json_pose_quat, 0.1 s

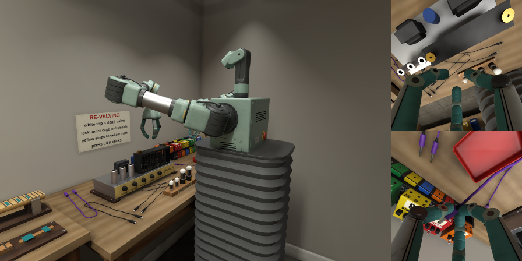R 508 -344 170, 22 4 -97, -16 99 1, 6, tips 0 -14 144, 7 7 143, -3 8 142. L 454 122 265, 0 0 -100, 4 -100 0, 31, tips 0 24 147, 20 -12 146, -20 -12 146. Base. Camera -317 886 482, 54 -82 -17, -84 -55 1
{"right": {"position": [0.508, -0.344, 0.170], "rotation": [0.114, -0.080, 0.990, 0.012], "gripper": 0.006, "thumb": [0.000, -0.014, 0.144], "index": [0.007, 0.007, 0.143], "middle": [-0.003, 0.008, 0.142]}, "left": {"position": [0.454, 0.122, 0.265], "rotation": [0.001, -1.000, -0.018, 0.002], "gripper": 0.031, "thumb": [0.000, 0.024, 0.147], "index": [0.020, -0.012, 0.146], "middle": [-0.020, -0.012, 0.146]}, "base": [0.000, 0.000, 0.000]}

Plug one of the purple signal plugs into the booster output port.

{"right": {"position": [0.509, -0.344, 0.167], "rotation": [0.114, -0.079, 0.990, 0.011], "gripper": 0.017, "thumb": [0.000, 0.010, 0.130], "index": [-0.017, -0.010, 0.122], "middle": [0.017, -0.010, 0.122]}, "left": {"gripper": 0.032, "index": [0.021, -0.012, 0.147], "middle": [-0.021, -0.012, 0.147]}}
